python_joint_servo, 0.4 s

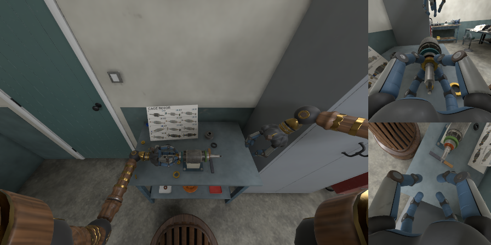R joints 88 99 -108 120 114 -59 35, 494 -400 287, 0 43 -90, 96 -24 -11, 58, tips 0 -39 179, 38 0 179, 0 39 179, -39 0 179. L joints 87 17 -94 85 108 -84 35, 537 56 115, 0 -100 0, -75 0 66, 36, tips 0 28 177, 28 -3 178, -2 -27 178, -27 2 178. Torso joints 470. Base. Head 0 46. Camera 116 -3 896, 69 0 -72, 0 -100 0
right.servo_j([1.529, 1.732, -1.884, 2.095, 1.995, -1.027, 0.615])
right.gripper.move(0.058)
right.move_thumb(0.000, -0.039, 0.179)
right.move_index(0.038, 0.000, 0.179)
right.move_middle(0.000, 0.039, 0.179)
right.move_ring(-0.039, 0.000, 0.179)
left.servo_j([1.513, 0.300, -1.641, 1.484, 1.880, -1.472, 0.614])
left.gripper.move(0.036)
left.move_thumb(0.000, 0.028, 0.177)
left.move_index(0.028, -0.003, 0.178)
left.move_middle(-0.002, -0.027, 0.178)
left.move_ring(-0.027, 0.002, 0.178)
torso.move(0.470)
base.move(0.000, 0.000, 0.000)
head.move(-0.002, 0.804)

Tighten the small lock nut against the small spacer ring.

left.servo_j([1.520, 0.276, -1.619, 1.482, 1.858, -1.500, 0.285])
left.gripper.move(0.021)
left.move_thumb(0.000, 0.026, 0.176)
left.move_index(0.024, -0.001, 0.176)
left.move_middle(-0.002, -0.023, 0.175)
left.move_ring(-0.023, 0.002, 0.176)
head.move(-0.004, 0.807)
